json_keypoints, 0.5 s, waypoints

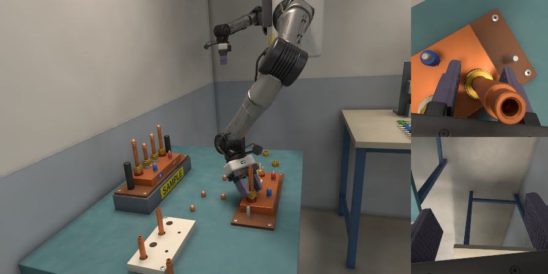R 309 -399 428, 0 0 -100, 0 -100 0, 94. L 236 529 76, -37 53 -76, 82 57 0, 41. Base. Camera 291 1345 519, 9 -95 -30, -99 -7 -8
{"right": {"points": [308.5, -398.9, 547.8, 308.5, -342.0, 427.7, 308.5, -456.0, 427.8]}, "left": {"points": [280.2, 465.1, 167.8, 260.9, 546.0, 76.1, 210.6, 511.0, 76.2]}, "base": [0.0, 0.0, 0.000]}

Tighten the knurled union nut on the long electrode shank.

{"right": {"points": [308.4, -398.6, 547.6, 308.3, -341.7, 427.6, 308.3, -455.7, 427.6]}, "left": {"points": [313.7, 518.0, 169.0, 240.3, 550.3, 77.4, 234.0, 509.5, 77.3]}, "base": [0.0, -0.1, 0.000]}
